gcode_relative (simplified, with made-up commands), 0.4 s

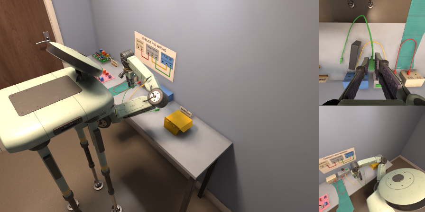R 531 131 182, 12 5 -99, 0 100 5, 15. Base. Camera -142 -830 1044, 53 52 -67, 74 -67 5

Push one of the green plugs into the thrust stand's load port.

G91 G1 X46.7 Y39.1 Z-62.0 A1.4 B-2.8 C0.4 S0.3
